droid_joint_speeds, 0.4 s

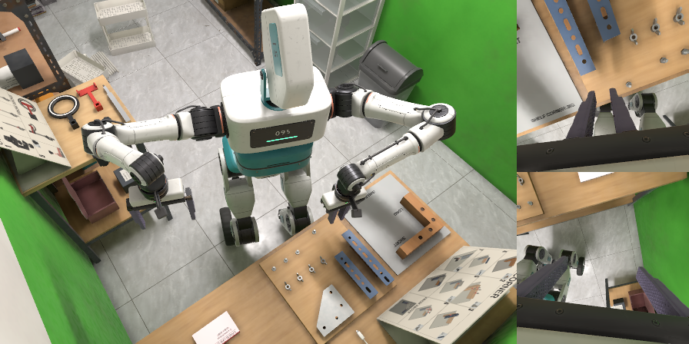R joints 147 70 -113 105 -63 115 -143, 350 -380 296, 0 0 -100, 0 -100 0, 128. L joints 118 39 -112 122 107 -76 85, 363 143 106, 0 1 -100, 15 -99 -1, 26. Torso joints 276. Base. Camera 880 -246 1312, -52 12 -84, 22 98 1

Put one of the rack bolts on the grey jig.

[0.00, 0.00, 0.00, 0.00, 0.00, 0.00, 0.00, 0.00, -0.15, -0.49, 0.03, -0.18, -0.05, 0.16, 0.31, 0.80, -0.001, 0.000, 0.000, 0.000]
